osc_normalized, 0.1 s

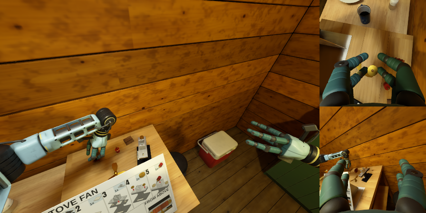R 438 -327 370, 60 80 -7, 73 -58 -37, 112, tips 19 -66 131, 19 66 131, -19 66 131, -19 -66 131. L 405 351 180, -34 40 -85, 75 66 1, 19, tips 19 18 131, 19 -17 131, -19 -18 131, -19 18 131. Base. Camera 139 6 713, 78 5 -62, 7 -100 0

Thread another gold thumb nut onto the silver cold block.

[0.001, -0.002, -0.001, 0.000, 0.000, 0.000, -1.00, 0.000, 0.000, 0.000, 0.000, 0.000, 0.000, 0.000, 0.000, 0.000, 0.000, 0.000, 0.000, 0.020, -0.159, 0.036, 0.002, 0.004, 0.128, 0.66, 0.000, 0.000, 0.000, 0.000, 0.000, 0.000, 0.000, 0.007, 0.005, 0.000, 0.000, 0.000, 0.000, 0.000, 0.000]
